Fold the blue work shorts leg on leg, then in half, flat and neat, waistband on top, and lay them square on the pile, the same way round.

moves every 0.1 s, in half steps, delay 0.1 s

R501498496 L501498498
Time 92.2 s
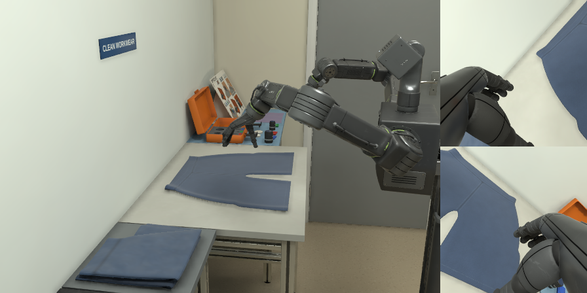C518 R580614713500600500406500533081t513490603i518589604m503590605r489590602l476588586e676580716 L513618613500600500594500467081t513510603i518411604m503410605r489410602l476412586e555569531

B504498495
B514491483
B526483467
R498506512 L496504509 B536476454
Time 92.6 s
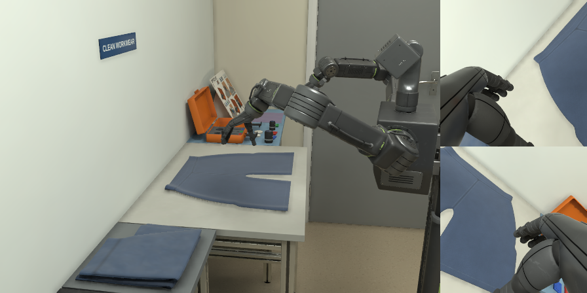C518 R583613723500600500408500540081t513490603i518589604m503590605r489590602l476588586e678580720 L510617629500600500592500460081t513510603i518411604m503410605r489410602l476412586e547569542

B543471445
B546468441
B544469442
B538474450
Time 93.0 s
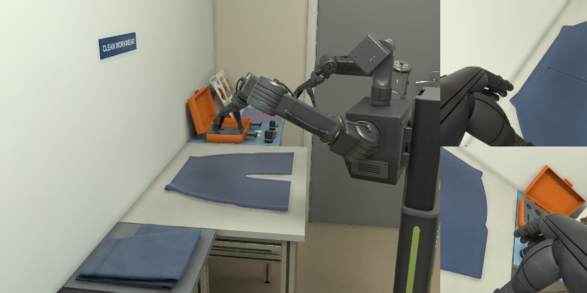C518 R594615756500600499417500555081t513490603i518589604m503590605r489590602l476588586e687581733 L505618676500600499583499445081t513510603i518411604m503410605r489410602l476412586e527569581

B529480462
B518488477
hold
hold
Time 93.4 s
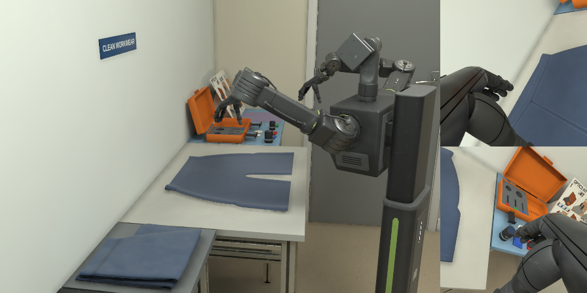C518 R599614765500600500420500560081t513490603i518589604m503590605r489590602l476588586e692581738 L506618690500600499580500440081t513510603i518411604m503410605r489410602l476412586e521569598

hold
hold
R500504506
hold
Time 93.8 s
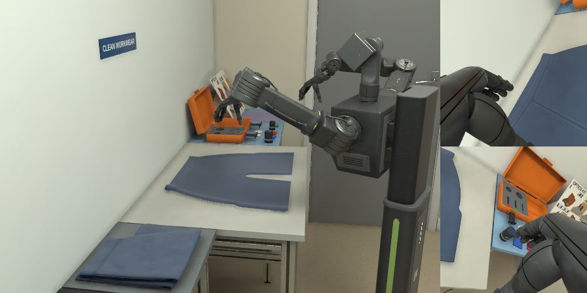C518 R599614764500600500420500560081t513490603i518589604m503590605r489590602l476588586e692580738 L506618689500600500580500440081t513510603i518411604m503410605r489410602l476412586e521569599

hold
hold
hold
hold
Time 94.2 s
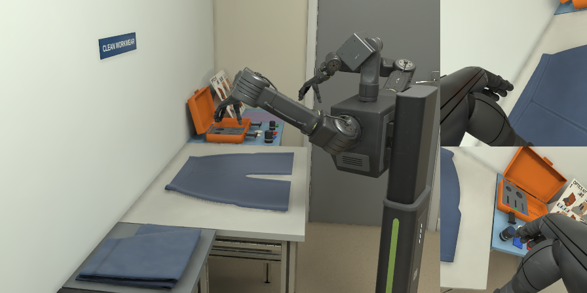C518 R599614764500600500420500560081t513490603i518589604m503590605r489590602l476588586e692580738 L506618689500600500580500440081t513510603i518411604m503410605r489410602l476412586e521569598

hold
Rt500504501i500496501m500496500r500496500l500497502 L490508494499506504500t500496501i500504501m500504500r500505500l500503502
Rt500510501i500490501m500490500r500490500l500493504 L477516487499512508500t500490501i500510501m500510500r500510500l500507504
Rt500511501i500488501m500488500r500488500l500491504 L465526480498520510500t500489501i500512501m500512500r500512500l500509504
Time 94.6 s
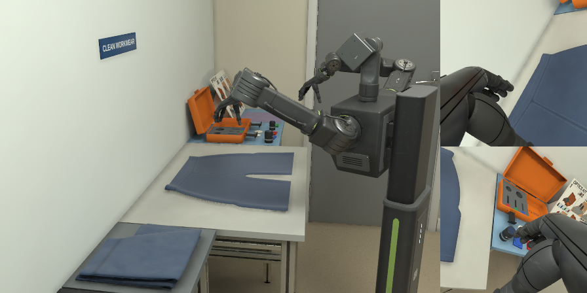C518 R599614764500600500420500560074t513496605i518582606m503583605r490583602l476584588e692580738 L504619688498600499578501437074t513504605i518418606m503417605r490417602l476416588e521570598

Rt500513500i500488500m500488500r500488500l501490504 L457534477498524512500t500487500i500512500m500512500r500512500l501510504
Rt500511500i500489500m500488500r500488500l501491503 L452538473497526514500t500489500i500511500m500512500r500512500l501509503
Rt500512500i500489500m500488500r500488500l500490502 L449542472496528516500t500488500i500511500m500512500r500512500l500510502
Rt500502500i500498500m500495500r500494500l500494501 L443546470495532518500t500498500i500501500m500502500r500506500l500506501
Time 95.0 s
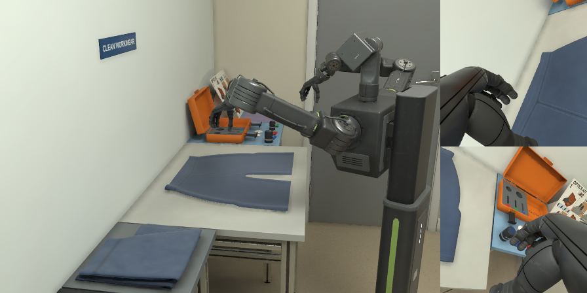C518 R599614764500600500420500560046t513510605i518568606m503569605r490569602l477571592e692580738 L496625685490599498567505426047t513491605i518432606m503431605r490431602l477429592e518574593

Rt500512499i500496500m500498500r500495500l500494500 L438550467497534520500t500488499i500505500m500502500r500505500l500506500e486536465
Rt500501500m500498500r500498500l500500499 L434554466496536522500t500499500i500502500m500502500r500502500l500500499
Rt500504500i500495500m500495500r500497500l500497500 L434554466496538522500t500496500i500504500m500505500r500503500l500503500
Rt501508499i500495499m500496499r500498500l500498500 L432556465496538522500t500499500i500503500m500505500r500502500l500502500
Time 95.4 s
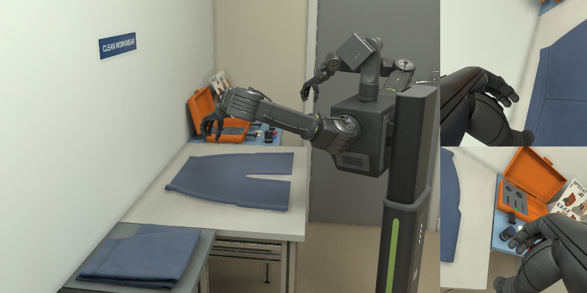C518 R599614764500600500420500560040t513513604i518566606m503567605r490566602l477569592e692580738 L486633680480598498552509415041t513487604i518434606m503433605r490434602l477431592e516580587

Rt502524494i500487497m500493498 L428556464496538522500t501487498i500507499m500503499
Rt500504500i500497500m500498500 L429558462496538522500t500499500i500502500m500502500
Rt499493501i500502501m500500501 L428558464496538522500
L428556464495538524500
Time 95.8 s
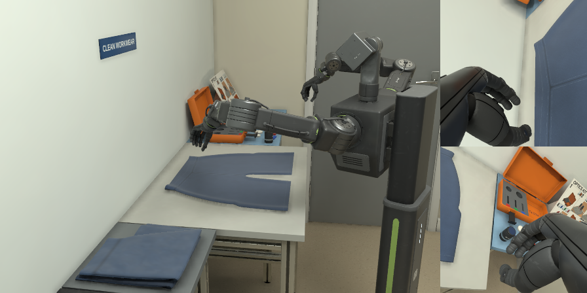C518 R599614764500600500420500560025t513523603i518560605m503562605r490565602l477566592e692580738 L475642675469595501532512406033t513482604i518437605m503436605r490436602l477434592e514587582

L428556464495538524500
Rt500497500 L431554463494538521500
Ri500501500 L435552464496536522500
L436550467497534520500
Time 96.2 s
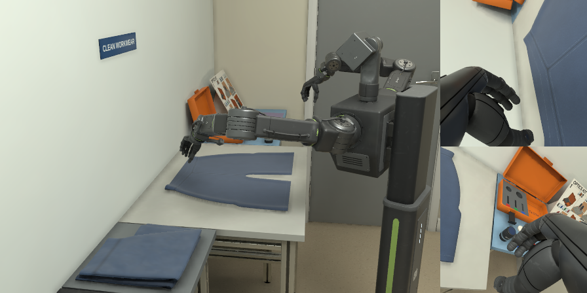C518 R599614764500600500420500560036t512515604i518563606m503563605r490565602l477566592e692580738 L463651670459591506510511401036t513485604i518437606m503436605r490436602l477434592e513594579

L439548470497534520500
L442544471497532520500
L447542471495528518500
L454536474496524516500
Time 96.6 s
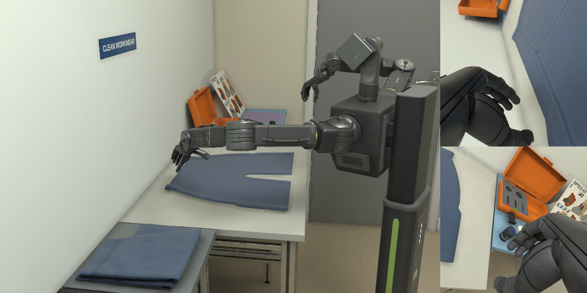C518 R599614764500600500420500560036t512515604i518564606m503563605r490565602l477566592e692580738 L453658666452587512492509401036t513485604i518437606m503436605r490436602l477434592e512603579

L461530479497522514500
L476520484
L486512491
hold
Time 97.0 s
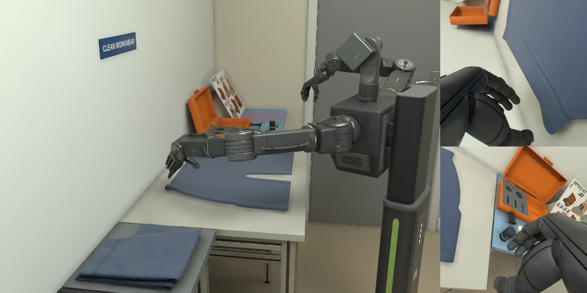C518 R599614764500600500420500560036t512515604i518564606m503563605r490565602l477566592e692580738 L448662663448584516482507402036t513485604i518437606m503436605r490436602l477434592e512609580

hold
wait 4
R503498497 L503496499
hold
hold
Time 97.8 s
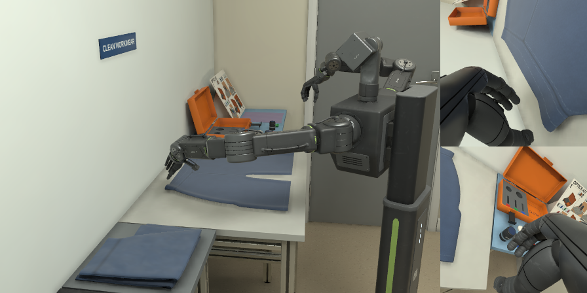C518 R599614764500600500420500560036t512515604i518564606m503563605r490565602l477566592e692580738 L448662663448584516482507402036t513485604i518437606m503436605r490436602l477434592e512609580

R503498497
hold
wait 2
R503502499499500502500
R504508501497500503500
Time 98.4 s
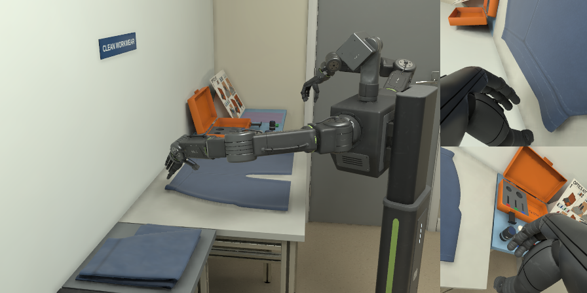C518 R599614764500600500420500560036t512515604i518564606m503563605r490565602l477566592e692581738 L448662663448584516482507402036t513485604i518437606m503436605r490436602l477434592e512609580

R504520506492498505500
R503534510486498509500 L503498499
R498550510480494514500
R489564506476492519500
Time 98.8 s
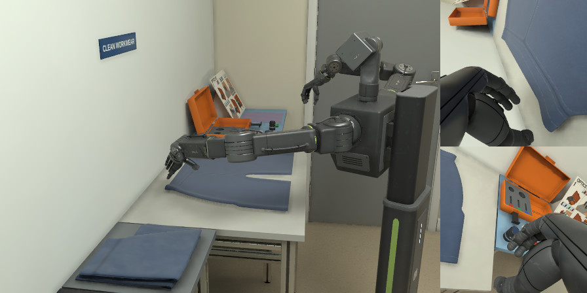C518 R599619765495600493419501559036t512515604i518564606m503563605r490565602l477566592e693588740 L448662663448584516482507402036t513485604i518437606m503436605r490436602l477434592e512609580

R474580496471486521500e492614527
R452592479467480524500e473628530
R426602459465472525500e452644531
R395604432466462528500e424656531
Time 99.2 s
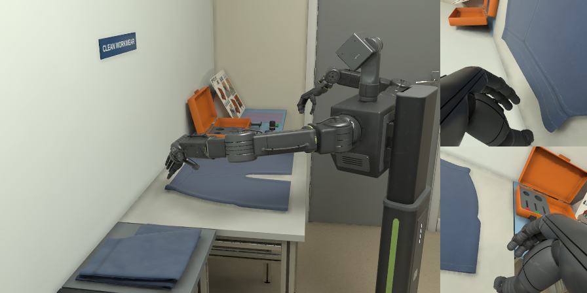C518 R592632763485596475414500551036t512515604i518564606m503563605r490565602l477566592e691608745 L448662663448584516482507402036t513485604i518437606m503436605r490436602l477434592e512609579

R363598398468452528500e390658529
R338584358470442529500e357648522
R318564316474432529500e325628514
R312542276482424530500e301606501
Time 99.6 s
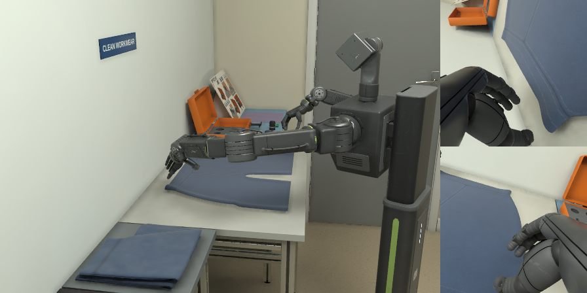C518 R569647743482586453403493524036t512515604i518564606m503563605r490565602l477566592e671632749 L448662663448584515482507402036t513485604i518437606m503436605r490436602l477434592e512609579

R317518239490416531500e280578486
R337498210501410530500e268548469
R366482189510406530500e264516450
R404478180521406529500e271488433
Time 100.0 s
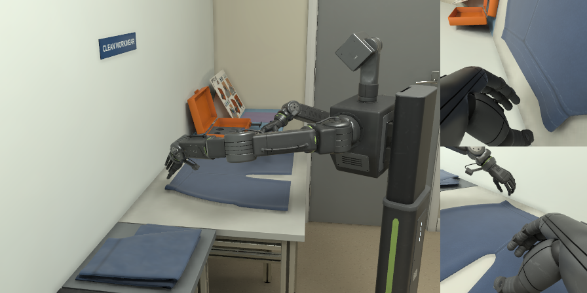C518 R542649700495583445405479477036t512515604i518564606m503563605r490565602l477566592e635642745 L448662663448584515482507402036t513485604i518437606m503436605r490436602l477434592e512609579

R443480185527406530500e285462418
R481488199533410530500e307444406
R511500226538414530500e331432399
R535514258541422528500e355426393
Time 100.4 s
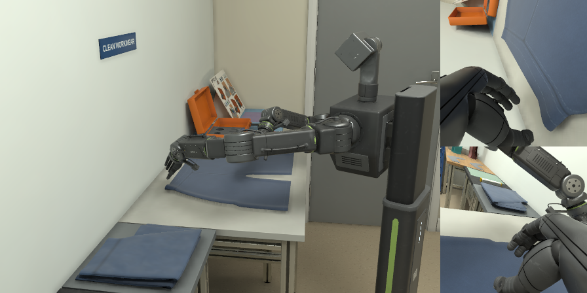C518 R535647652506591460433474431036t512515604i518564606m503563605r490565602l477566592e602635731 L448662663448584516482507402036t513485604i518437606m503436605r490436602l477434592e512609579

R550528297541430527500e382426395
R555536335540438524500e407432402
R554538371537446521500e427440410
R550536403530456518500e447448426
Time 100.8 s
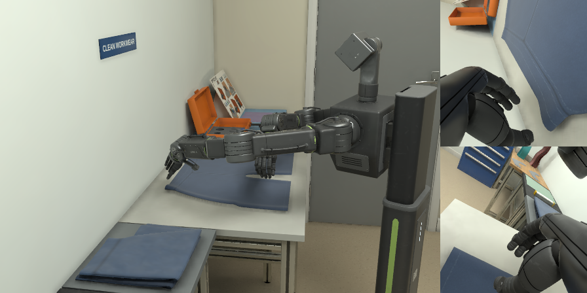C518 R543654621503599486469487406036t512515604i518564606m503563605r490565602l477566592e585624715 L448662663448584516482507402036t513485604i518437606m503436605r490436602l477434592e512609579

R538530433523468513500e463462441
R527522459515478510500e478476462
R517512479509488505500
hold
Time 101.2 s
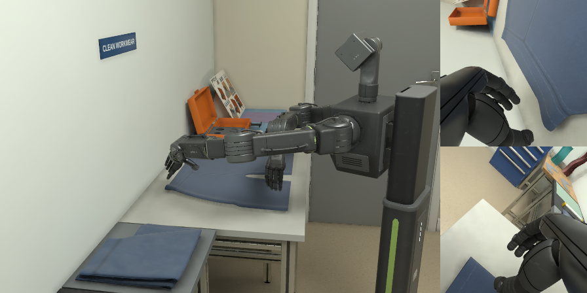C518 R547657615499600495481495402036t512515604i518564606m503563605r490565602l477566592e581618708 L448662663448584516482507402036t513485604i518437606m503436605r490436602l477434592e512609579

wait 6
R504500501
hold
hold
hold
R503508499 L503504499
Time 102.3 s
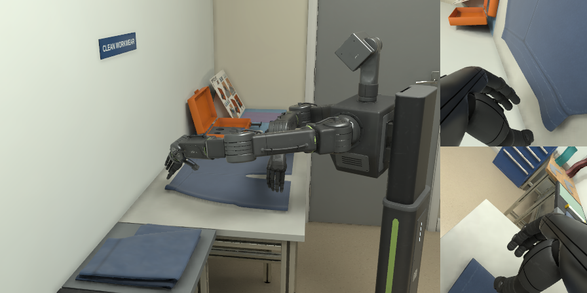C518 R547657614499600495481495402036t512515604i518564606m503563605r490565602l477566592e580618708 L448662663448584516482507402036t513485604i518437606m503436605r490436602l477434592e512609579

R503518497502500501500 L503512499502500501500
R503530497504500500500 L503520499
R501538496 L503526499504500500500
R502544494504500500500 L501528498
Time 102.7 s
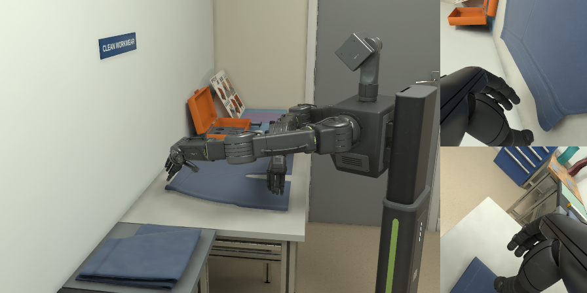C518 R547662614500600496481496402036t512515604i518564606m503563605r490565602l477566592e580620706 L448666663448584517481508402036t513485604i518437606m503436605r490436602l477434592e512611579

R502548494504500500500e501534485 L501530498504500500500
R502548494504500500500e504546484 L501530496504500500500e502522507
R502546494504500500500e506544485 L501530496504500500500e502522505
R502540494e506540485 L501526496504500500500e502522505
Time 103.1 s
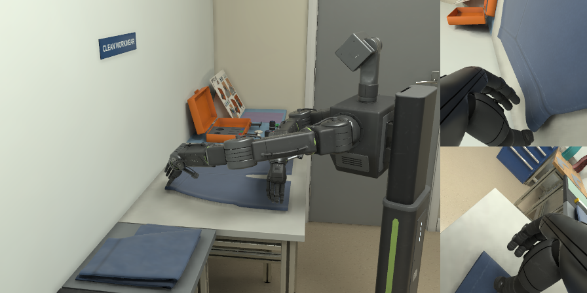C518 R547670613500600499481499402036t512515604i518564606m503563605r490565602l477566592e581626704 L447671662448584519481511402036t513485604i518437606m503436605r490436602l477434592e513614580

R504534495e505536487 L503524499e502522507
R503528497502500501500e506534490 L503520499e502518507
R503522499e508534490 L504516501
R503516499 L504512501
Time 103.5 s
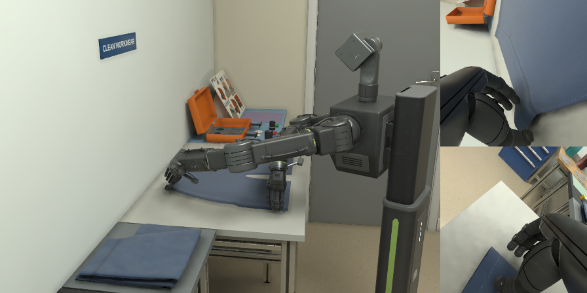C518 R547674612500600500481500402036t512515604i518564606m503563605r490565602l477566592e582631703 L447674662449583520482512402036t513485604i518437606m503436605r490436602l477434592e513617580

R502510501 L504510501
R504508501
R504506501 L503504499
L503504499
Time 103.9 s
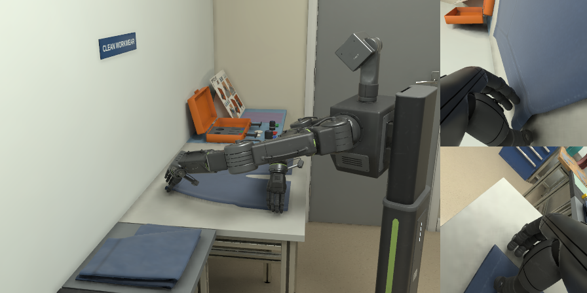C518 R547676612500600500481500402036t512515604i518564606m503563605r490565602l477566592e583633702 L447676662448583520482512402036t512485604i518437606m503436605r490436602l477434592e513618581

R502504501
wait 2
Rt501500501
Rt501504501i500494500m500495500r500495500l500496500 L503502503t501496500i500506500m500505500r500505500l500504500
R502502505 L503502508
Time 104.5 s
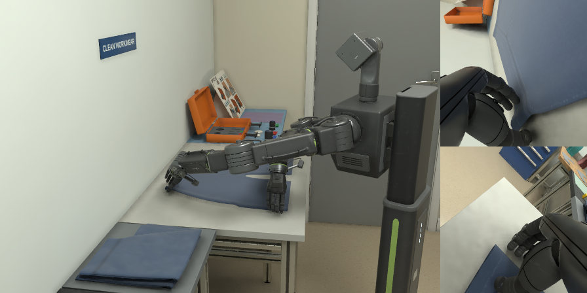C518 R547676612500600500481500402033t512516605i518561606m503561605r490562602l477564592e582633702 L447676662448583520482512402033t511484604i517438606m503438605r490438602l477436592e513618581

R503504510t501505500i500494500m500495500r500495500l500496500 L503502510i500506500m500505500r500505500l500504500
R505504510t500506500i500494500m500495500r500495500l500496500 L503502510t502496500i500507499m500505500r500505500l500504500
R505504510t500506500i500494500m500495500r500495500l500495500 L503502508t502496500i500507500m500505500r500505500l500505500
R503504508i500494500m500495500r500495500l500495500 L503502508m500505500r500505500
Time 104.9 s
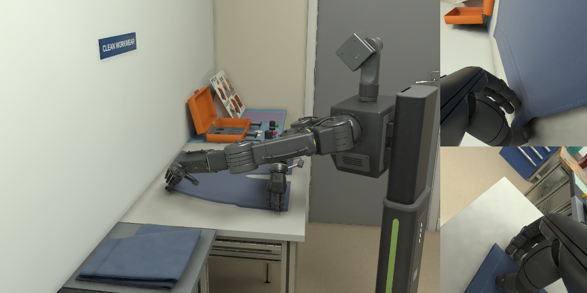C518 R548676614500600500481500402022t512521605i518555606m503556606r490557602l477560592e583633703 L447676664448583520481512402024t511480604i517444605m503444605r490443602l477440592e513618582

R503504508t501505500i500493500m500494500r500495500l500495500 L503502508t501496500i500506500m500505500r500505500l500505500
R503504508t501505500i500494500m500494500r500495500l500495500 Lt501496500i501507499m500505500r500505500l500505500
R503504508t501506500i500493500m500494500r500495500l500495500 L502502505500500500500t501496500i501507499m500505500r500505500l500505500
R502504507t501506500i500493500m500494500r500494500l500495500 L502502505t501496500i501507500m500505500r500505500l500505500
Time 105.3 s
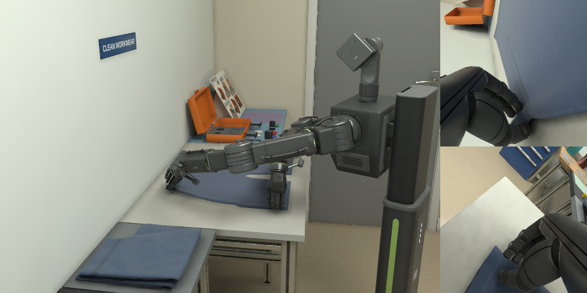C518 R548676615500600500481500402010t512526605i518548606m503548606r490550602l477553592e583633704 L448676665448583520481512403014t512476604i518449606m503450605r490450602l477447592e513618582

R502504505t501506500i500492499m500494500r500494500l500494500 Lt500496500i500501500m500505500r500505500l500505500
Rt500507500i500492498m500494500r500494500l500494500 L503504503t500495500m500506500r500505500l500505500
Rt500508499i500493498m500494499r500494500l500494500 Lt500495500m500506500r500506500l500505500
Rt500504499m500494499r500494500l500494500 Lt500494500m500506500r500506500l500505500
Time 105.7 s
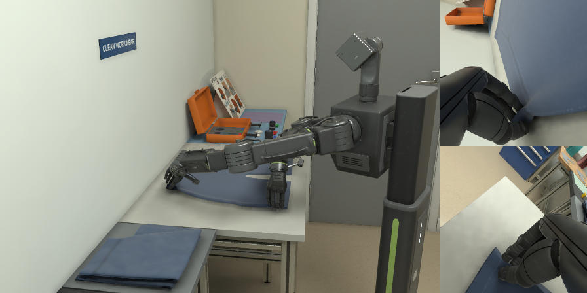C518 R548675615500600500481500402003t512527606i518542606m503543606r490544603l476547592e583633705 L448676665448583520482512403008t513474605i517450606m503456606r490455602l477452592e513618583

Rt501514496i499493497m500496498r500494500l501493500 Lt500493500m500506500r500506500l500506500
R501506503t503528489i498486494m501493496 Lt500493499m500505499r500505500l500506500
Rt506540479i497480489m501491494 Lt500492499l500505500
Rt506542476i497479488m501490493 Lt500491499
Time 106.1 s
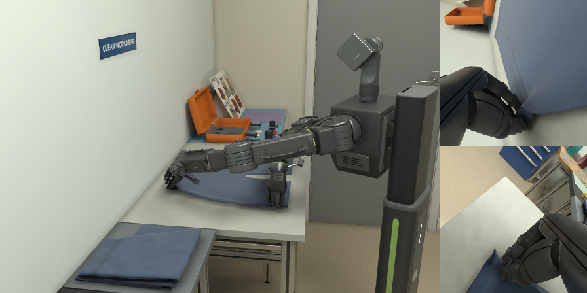C518 R548675615500600500481500402000t512529606i517541605m504541606r489539603l477540592e583633705 L448676665448583520482512402003t513470605i517450606m503459607r489461603l476459592e513618583

Lt500489497i500505499m501505498
Rt506540476 Lt502475489i500513495m501509495
Lt505464478i499520491m502513492
Rm501490494 Lt505463476i499521490m502514491
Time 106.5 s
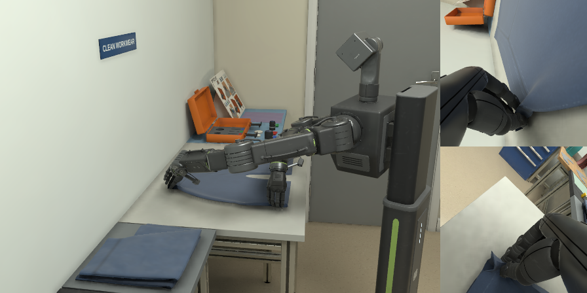C518 R548675616500600500481500402000t512530605i518540605m504541605r489538603l477540592e583633705 L448676665448583520481512403000t514463604i518452605m502460606r489462603l476460592e513618583

Lt504466478
hold
Lm502510494
Rm502491495 Lt504469480
hold
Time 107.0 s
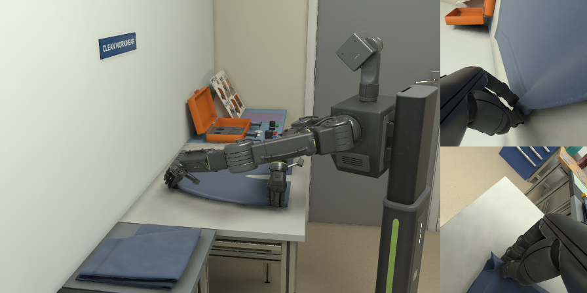C518 R548675616500600500481500402000t512530605i518540605m502540604r489538603l477540592e583633705 L448675665448583520481512403000t514461603i518452605m503462605r489462603l476460592e513618583

R502506501
R501496503 L502498501
R501486503499500502500 L504492500
R503476503499500504500 L504488501
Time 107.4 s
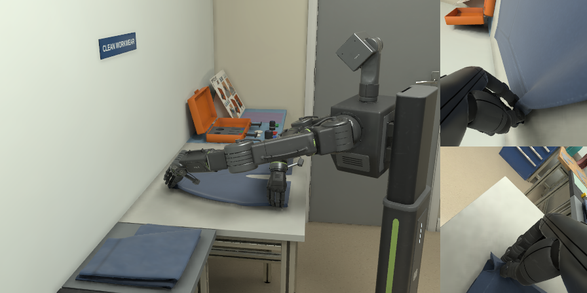C518 R548675616500600500481500402000t512531605i518541605m504541605r489538603l477540592e583633705 L448675665449583520481512403000t515460603i518451605m503462605r489462603l476460592e513618583

R503468503 L504484501497500501500
R505460504496500505500 L504478501
R506456507496500505500 L504476501
R505450508493500506500 L505474504497500501500
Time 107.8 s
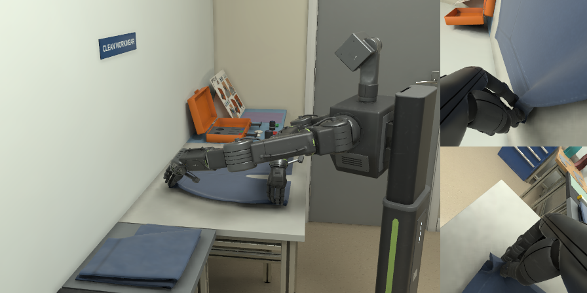C518 R548670616498600499481498402000t512531605i518541605m504541605r489538603l477540592e583631707 L448673665448583520481511402000t515460603i518451605m503462605r489462603l476460592e512616582

R505446510493500506500 L505474504
R506442513493500506500e500464523 L504470506
R508444514495500507500e498448527 L505472504498500499500
R506458511e498452523 L503478503
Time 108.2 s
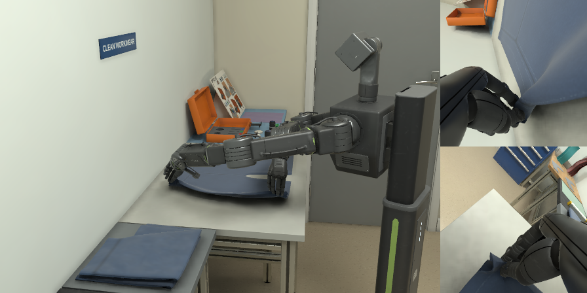C518 R548662618495600495481494402000t512531605i518541605m504541605r489538603l477540592e583626711 L448669666448583519481510402000t515460603i518451605m503462605r489462603l476460592e512613582

L504486501
hold
hold
hold
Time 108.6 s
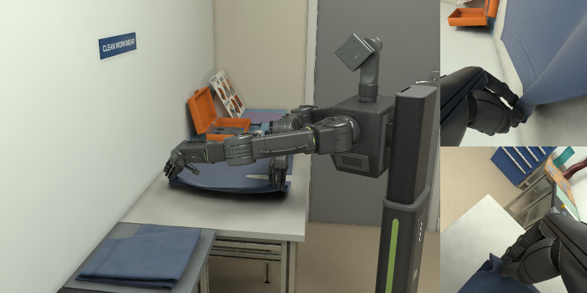C518 R548658619493600494481493402000t512531605i518541605m504541605r489538603l477540592e583622712 L448667666448584518481510402000t515460603i518451605m503462605r489462603l476460592e512612582

R504498501
hold
L504496501
L506496502
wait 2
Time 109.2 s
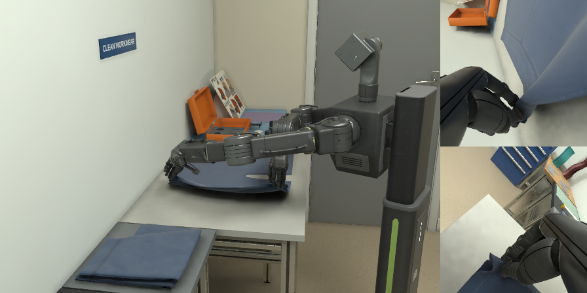C518 R548658619493600494481493402000t512531605i518541605m504541605r489538603l477540592e583622712 L448667666448584518481510402000t515460603i518451605m503462605r489462603l476460592e512612582

hold
R504480506497500503500 L505490504497500501500
R506462513496500505500e507474522 L504480506
R508444523493500506500e510454534 L505472510
R509436531493502508500e515450540 L506468511497500501500
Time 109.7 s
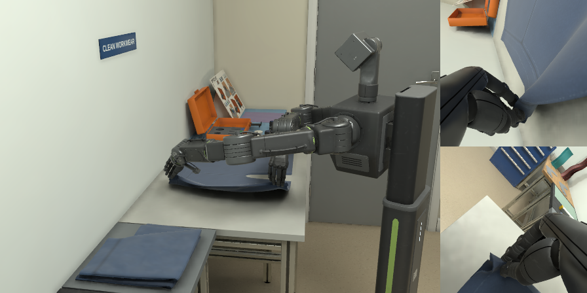C518 R548653621491599493481491402000t512531605i518541605m504541605r489538603l477540592e584619715 L448665667448584517481509402000t515460603i518451605m503462605r489462603l476460592e512610583

R511428538492502510500 L508464514497500501500
R513424544492500510500 L507460516496500500500
R514424548492500510500e521482529 L507458520496500500500e497470520
R515426555492500510500e536478550 L507460522496500500500e500470523
